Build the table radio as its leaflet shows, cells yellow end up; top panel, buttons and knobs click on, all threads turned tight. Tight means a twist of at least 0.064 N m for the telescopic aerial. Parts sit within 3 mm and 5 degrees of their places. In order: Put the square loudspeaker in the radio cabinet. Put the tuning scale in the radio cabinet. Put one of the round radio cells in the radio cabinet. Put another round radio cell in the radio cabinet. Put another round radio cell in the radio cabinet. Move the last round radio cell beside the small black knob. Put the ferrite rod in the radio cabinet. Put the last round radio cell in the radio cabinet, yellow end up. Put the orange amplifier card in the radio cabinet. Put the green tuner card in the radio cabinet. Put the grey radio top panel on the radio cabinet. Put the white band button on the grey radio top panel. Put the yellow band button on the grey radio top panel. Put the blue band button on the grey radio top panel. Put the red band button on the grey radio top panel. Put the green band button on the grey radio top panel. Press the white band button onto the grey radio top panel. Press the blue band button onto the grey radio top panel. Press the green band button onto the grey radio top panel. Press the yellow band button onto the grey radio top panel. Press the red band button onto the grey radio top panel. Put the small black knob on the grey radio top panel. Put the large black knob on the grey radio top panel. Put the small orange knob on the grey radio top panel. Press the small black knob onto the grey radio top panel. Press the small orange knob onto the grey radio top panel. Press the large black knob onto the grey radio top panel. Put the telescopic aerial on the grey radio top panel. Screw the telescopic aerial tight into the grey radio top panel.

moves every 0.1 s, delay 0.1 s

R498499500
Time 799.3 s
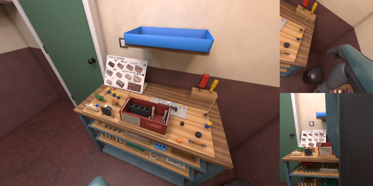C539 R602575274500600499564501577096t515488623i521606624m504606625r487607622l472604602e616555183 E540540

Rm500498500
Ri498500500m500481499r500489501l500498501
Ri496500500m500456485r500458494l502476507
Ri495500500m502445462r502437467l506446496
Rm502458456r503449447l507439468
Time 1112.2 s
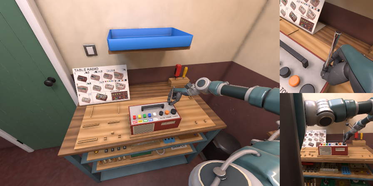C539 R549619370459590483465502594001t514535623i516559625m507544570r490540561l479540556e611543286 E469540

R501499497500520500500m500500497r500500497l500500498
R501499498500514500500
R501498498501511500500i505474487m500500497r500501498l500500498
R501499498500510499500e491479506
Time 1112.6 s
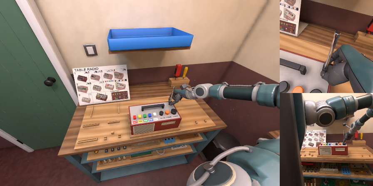C539 R549619370455589495492502600002t515535624i516559625m507544566r490540558l479540553e608533286 E469540

R500499497500510499500i505474488m500500497r500501499l500501498
R500499496500510500500
R500499497500510500500i505475488m500501498r499501499
R500499497500510500500
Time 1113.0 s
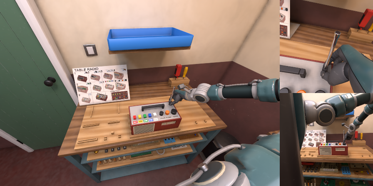C539 R549619369455589501506502600002t514535624i516559625m507544563r491541557l478541551e608531285 E469540

R501499497500510499500
R501499497500510499500t504524490r500501499l500501500
R501499497500514499500
R500500496500526500500
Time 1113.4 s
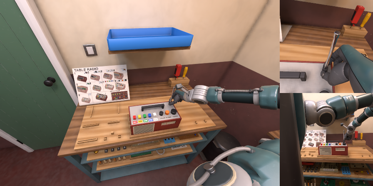C539 R549619369456589507520502598002t514535624i516559625m507545562r490542556l478542551e610537283 E469540

R500500495500538500500
R499499495500545500500
R498499495500547499500
R498499495500549500500
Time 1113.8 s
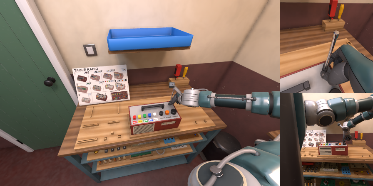C539 R549619369465589529567502574002t515535624i516559625m507545562r490542556l478542551e609548290 E469540

R497498495499552500500
R497498496499551500500
R496498496499544499500
R497498496499532499500
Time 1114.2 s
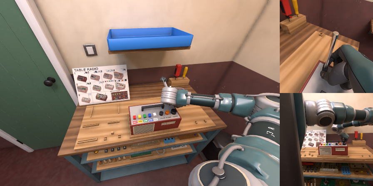C540 R549619369491589545599503514002t515535624i516559625m507545562r490542556l478542551e597567307 E469540

R498498496499516500500
Re496500504
hold
hold
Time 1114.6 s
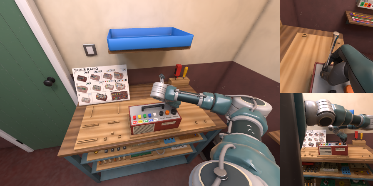C540 R549619369501589545600503492002t516534624i516559625m507545562r490542556l478542551e594569310 E469540

hold
R501498497498498498500t501514495i503485494
R502498497497495497500t500501500i500499500
R502498497497485498500t500499500i500501500
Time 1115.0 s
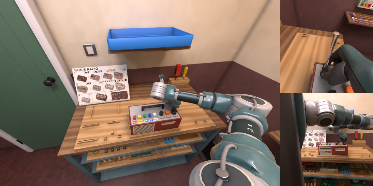C540 R549619369502590544600501494003t516533624i516558625m507545562r490542556l478542551e594569310 E469540

R503498498499474499500i499502500
R503499499500463500500t499499499i499502499
R504499500500456500500t499499500i499503500
R503499500500452500500t499496499i500505500m500500502r500498502l500499501
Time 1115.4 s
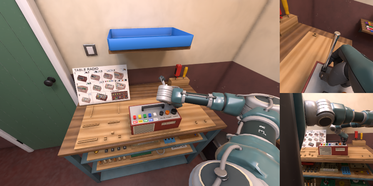C539 R550619369486591540595500533007t517531624i516561625m507545562r490542556l478542551e604558300 E469540

R502498501500450500500t499496500m500498507r500498506l501498505
R501499501500450500500t499497500m500499505r500500505l500499503
R501499501500452500500m499499507r500500503l501498505
R502498501500459500500t499500500m499500505r500500502l500499504e505477480
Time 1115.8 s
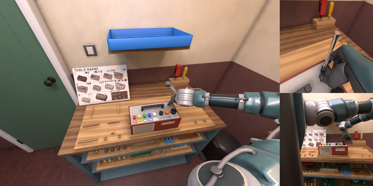C539 R549619369464591521553501585013t516527624i516566625m507544568r490541561l478540555e611542286 E469540

R501497501501466500500m499500505r500500502
R500498501501473501500m500500502r500500502
R500498501501481501500i499500500m500500502r500500502l501500502
R500498501501489500500r500500502
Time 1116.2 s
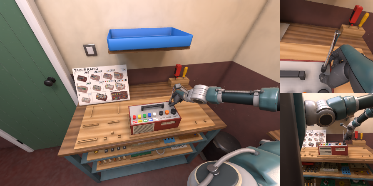C539 R550619369457590502510502599013t515527624i516566625m506543573r490541563l478539558e610535284 E469540

Rr500500502
hold
Rr500499501
hold
hold
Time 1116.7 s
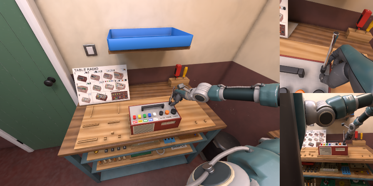C539 R550619370458591500504502600013t515527624i515566625m506543574r490540566l479539560e609534285 E469540

hold
R498500498
hold
R498500498
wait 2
Rt500499500i500501500
R498500499t500504500i500497500
hold
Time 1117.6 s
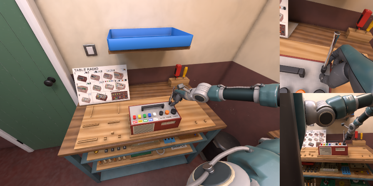C539 R550619369458591500504502600013t515527624i515567625m506543574r490540566l479539560e609534285 E469540

R498499499
R499499499500502500500t500503500i500496500
R499499498500503500500t500503500
R498500497500506500500t500503500i500496500
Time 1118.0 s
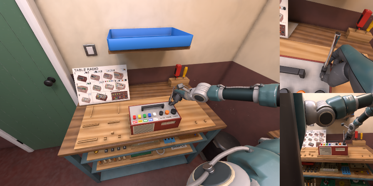C539 R549619370458591501506502600006t515531624i515562625m506543574r490540566l479539560e609535285 E469540

R498500497500514500500t500503500i500496500
R499500496500523500500t500504500i500501500
R498500496500534500500t501505499i501494498l500500499
R497500496501543500500t502514495i503483494m500500497r500500497l500500498e497521516
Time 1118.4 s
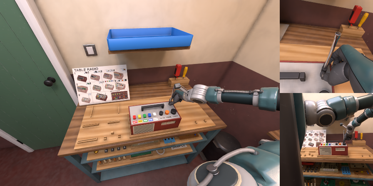C539 R549619369459591511529502596004t515534624i515562626m506543574r490540566l479539560e611541284 E469540

R497499497501548500500t503523490i505473488l500500497e490525529
R496499497501550500500t504525489i505473488m500500497r500500497l501500497
R496499497501548501500t504526489i505473488m500500497r500500497
R496499497501542501500i505474488m500500497r500500497l501501498
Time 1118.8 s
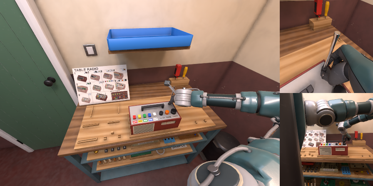C539 R549619369475590535583500556001t514535624i516559625m506544571r490540563l479539557e606555297 E469540

R497498498500532500500m500500497r500500497l500500498
R498499498499518500500t507526489m500500497r500500497l500500498
Rm500500497l500500498
Rm500500497r500501497l500501498
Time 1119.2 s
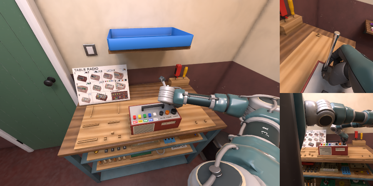C540 R549619369490590543598501522001t511536623i516560625m506544567r490540559l479539554e600564304 E469540

hold
Rt505516495i502484494r500500499
R500499499499498499500t501503499i501497499m500500501r500499501l500499501
R501499499499493498500t500499500i500501500
